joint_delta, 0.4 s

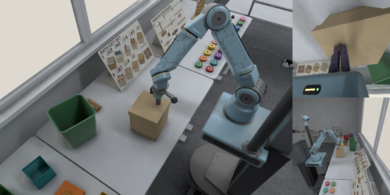R joints 1 34 43 118 -47 48 47, 434 230 201, 0 1 -100, -8 100 1, 4. Torso joints 584. Base. Camera 101 884 1093, 34 -55 -76, -85 -53 1

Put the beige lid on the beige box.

R484516480508487472526497 B500500500
